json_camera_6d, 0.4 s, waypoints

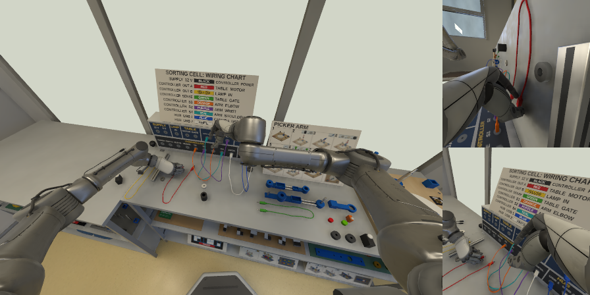R -39 -26 629, -46 56 68, -20 -82 54, 17, tips 15 27 134, 16 74 135, 7 47 80, -11 44 71. L -240 122 862, 44 7 90, -80 -42 43, 12, tips 15 -31 134, 16 -71 135, 7 -47 80, -11 -44 72. Base. Camera 1500, 0 -72 -70
{"right": {"position": [-0.039, -0.026, 0.629], "rotation": [-0.864, -0.111, -0.491, -0.201, -0.818, 0.539], "gripper": 0.017, "thumb": [0.015, 0.027, 0.134], "index": [0.016, 0.074, 0.135], "middle": [0.007, 0.047, 0.080], "ring": [-0.011, 0.044, 0.071]}, "left": {"position": [-0.240, 0.122, 0.862], "rotation": [-0.405, 0.906, 0.125, -0.803, -0.418, 0.426], "gripper": 0.012, "thumb": [0.015, -0.031, 0.134], "index": [0.016, -0.071, 0.135], "middle": [0.007, -0.047, 0.080], "ring": [-0.011, -0.044, 0.072]}, "base": [0.000, 0.000, 0.000]}

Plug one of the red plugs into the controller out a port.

{"right": {"position": [-0.039, -0.026, 0.630], "rotation": [-0.864, -0.111, -0.491, -0.201, -0.818, 0.539], "gripper": 0.016, "thumb": [0.015, 0.027, 0.134], "index": [0.016, 0.074, 0.136], "middle": [0.007, 0.047, 0.080], "ring": [-0.011, 0.044, 0.071]}, "left": {"position": [-0.241, 0.125, 0.863], "rotation": [-0.407, 0.905, 0.122, -0.803, -0.419, 0.423], "gripper": 0.000, "thumb": [0.016, -0.037, 0.134], "index": [0.017, -0.065, 0.135], "middle": [0.006, -0.047, 0.080], "ring": [-0.011, -0.044, 0.072]}, "base": [0.000, 0.000, 0.001]}
